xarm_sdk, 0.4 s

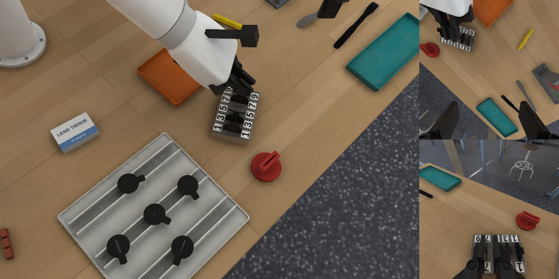R 456 -39 98, 60 48 -64, 62 -78 0, 11. L 445 129 219, 1 -4 -100, -84 54 -3, 89. Camera 711 -358 668, -30 31 -90, 60 79 7
right.set_servo_cartesian([456.1, -39.0, 97.9, -180.0, -50.1, 38.6])
right.set_gripper_position(105)
left.set_servo_cartesian([444.9, 128.7, 219.1, -178.4, -1.6, -122.9])
left.set_gripper_position(850)

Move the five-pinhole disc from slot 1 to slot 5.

right.set_servo_cartesian([493.8, -86.6, 102.3, -180.0, -50.1, 38.6])
